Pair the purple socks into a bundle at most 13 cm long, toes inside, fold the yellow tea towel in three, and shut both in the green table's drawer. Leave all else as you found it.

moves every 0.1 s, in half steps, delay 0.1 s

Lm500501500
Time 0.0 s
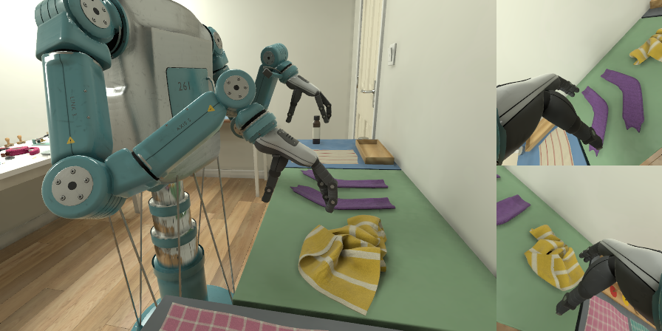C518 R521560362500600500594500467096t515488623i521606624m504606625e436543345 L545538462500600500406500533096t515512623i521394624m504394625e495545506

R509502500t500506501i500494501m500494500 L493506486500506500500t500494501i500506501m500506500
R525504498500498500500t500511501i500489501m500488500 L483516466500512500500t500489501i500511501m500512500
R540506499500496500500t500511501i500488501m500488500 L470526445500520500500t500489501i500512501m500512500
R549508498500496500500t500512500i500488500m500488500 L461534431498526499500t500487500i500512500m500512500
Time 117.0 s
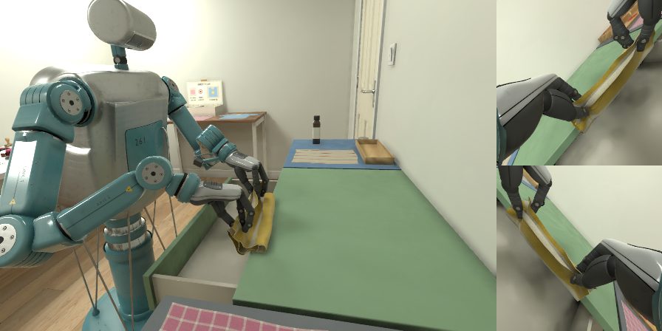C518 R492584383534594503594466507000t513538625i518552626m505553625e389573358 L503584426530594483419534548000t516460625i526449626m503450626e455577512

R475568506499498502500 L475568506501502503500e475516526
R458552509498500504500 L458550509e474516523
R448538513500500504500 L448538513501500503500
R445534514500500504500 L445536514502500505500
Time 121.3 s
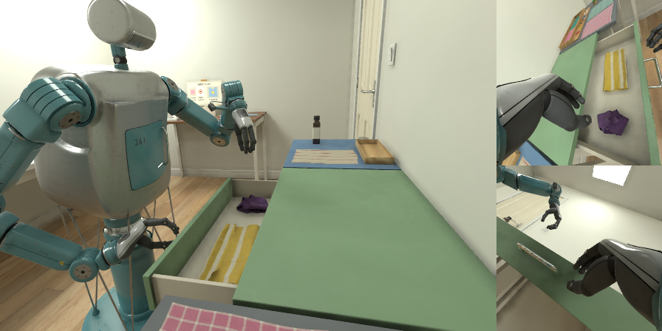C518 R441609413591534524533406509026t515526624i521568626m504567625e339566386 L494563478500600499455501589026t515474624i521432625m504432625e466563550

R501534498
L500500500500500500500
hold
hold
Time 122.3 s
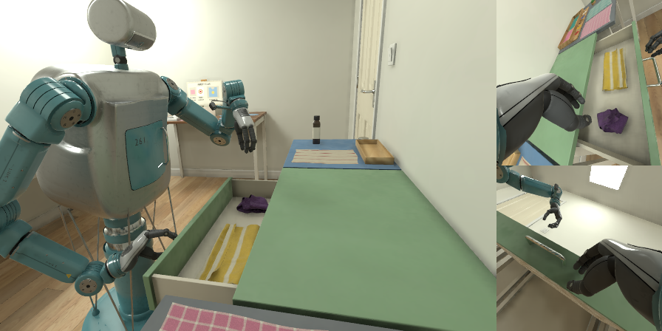C518 R442615412592531524530405508026t515526624i521568626m504567625e345572388 L494563478500600500455500589026t515474624i521432625m504432625e466562550

R500476500500500504500t500506500i500494500m500496501 L499506488500496500500t500496500i500504500m500504500
R497450501498500510500 L496512474498492499500
R496424500495500515500m500496500 L493518462496488498500i500504500m500504500
R498410499495500520500t500503499i500496499m500499499 L492524455496486498500t500497500i500504500m500504500
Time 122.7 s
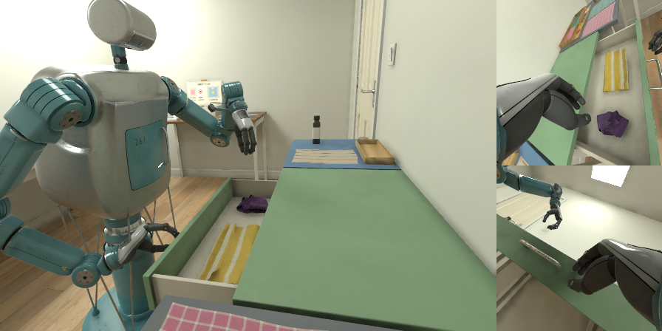C518 R441609412590536524534407509017t515531625i521563626m504564626e341569387 L494564475500600499451501587020t515471624i521436625m504436625e466563549

R508410493495500524500t501508498i500494498m500497499 L492530446497482497500t500497499i500502499m500501500
R519420482494502528500t500501500i500500499m500498500 L492534441495480496500t500500501i500501500m500501500
R533446471493504530500i500502500 L492536441495480496500t500498500i500502500m500501500
R544474463494506532500i500503501 L494538447495480496500t501492498i500506499m500503499
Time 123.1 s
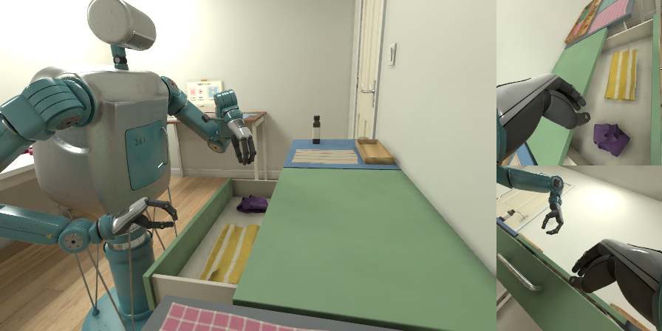C518 R444592410582553521552415513010t516535624i521559624m505561625e331556381 L492571463503600497441504580016t515469624i521438625m504438625e465568541

R551488457493506534500 L496538447495480496500t500498499i500501500m500501500
R551492455492506536500t500499500 L496536447495482496500t500501500
R551494455492506536500 L494536447495482496500i500497501
R553496456493506534500 L496538447494482495500
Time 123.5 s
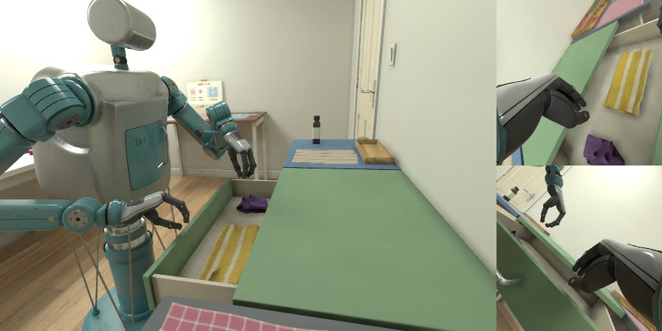C518 R454590401567573515572432514013t515533624i521561625m505561625e335557375 L492579452506600494430508571012t515466623i521440625m504439625e461573532

R553496456493506534500 L496540447495482496500
R555502457492508536500 L495542449495482496500
R559516459494508537500 L497546454495482496500
R563530463494508537500 L499554460497486497500
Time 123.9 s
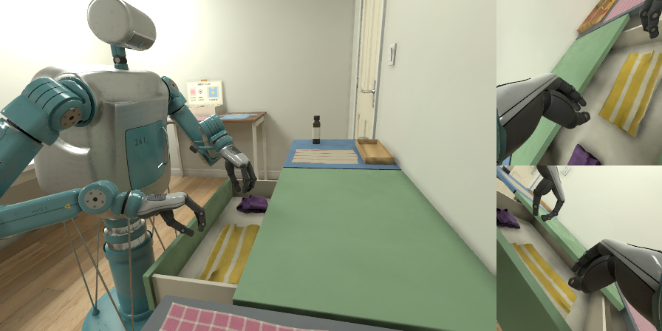C518 R464590392547588508587453514013t515533624i521561625m505561625e349563364 L491587441510599492421513561013t515467624i521439625m504439625e456577523

R569546466495508535500 L503562464497488497500
R571554469496508533500 L503566469499490497500
R563556474496506529500 L501564474499492497500
R547552480496504522500 L499558482498494499500
